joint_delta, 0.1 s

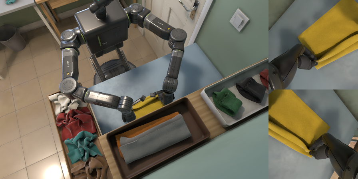R joints 99 22 -89 70 -92 90 -131, 559 -98 33, -57 1 -82, 82 -1 -57, 0, tips 14 37 125, 22 50 126, 4 53 125, -13 47 122, -27 49 110. L joints 100 24 -90 68 89 -89 44, 570 127 33, -57 0 -82, -82 1 57, 0, tips 16 -36 126, 22 -50 126, 5 -52 127, -13 -47 122, -28 -49 109. Torso joints 191. Base. Camera 844 -173 1043, -36 16 -92, 46 89 -3

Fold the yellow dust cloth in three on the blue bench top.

R499501500501500499500500t504534484i497483492m501490495r500500500l499501499 L499493500485502496493499t503464484i497519492m500511494r500500500l500500500 B500500500
